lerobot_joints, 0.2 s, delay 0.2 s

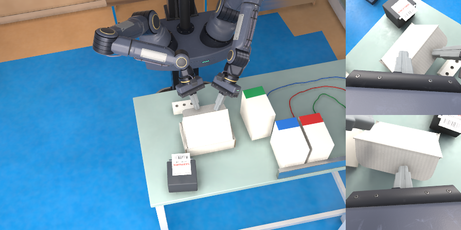R joints 24 51 63 115 84 -58 68, 497 -50 153, 50 17 -85, 32 -95 0, 0. L joints -16 32 -2 101 14 19 122, 557 26 205, 45 -47 -76, -80 -58 -12, 0. Torso joints 578. Base. Camera 1555 -245 1659, -57 5 -82, 17 98 -6
{"right_j1.pos": 24.1, "right_j2.pos": 51.2, "right_j3.pos": 63.3, "right_j4.pos": 114.7, "right_j5.pos": 84.0, "right_j6.pos": -58.0, "right_j7.pos": 67.8, "right_grip.pos": 0, "left_j1.pos": -16.5, "left_j2.pos": 31.9, "left_j3.pos": -2.3, "left_j4.pos": 100.8, "left_j5.pos": 13.5, "left_j6.pos": 18.9, "left_j7.pos": 121.7, "left_grip.pos": 0, "t1.pos": 578.1, "forward.pos": 0.0, "left.pos": 0.0, "turn_left.pos": 0.0}

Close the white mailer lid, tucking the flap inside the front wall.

{"right_j1.pos": 24.2, "right_j2.pos": 51.1, "right_j3.pos": 63.3, "right_j4.pos": 114.8, "right_j5.pos": 84.0, "right_j6.pos": -58.0, "right_j7.pos": 67.8, "right_grip.pos": 0, "left_j1.pos": -14.4, "left_j2.pos": 53.9, "left_j3.pos": 0.8, "left_j4.pos": 68.1, "left_j5.pos": 4.8, "left_j6.pos": 47.8, "left_j7.pos": 115.0, "left_grip.pos": 0, "t1.pos": 577.8, "forward.pos": 0.0, "left.pos": 0.0, "turn_left.pos": 0.0}
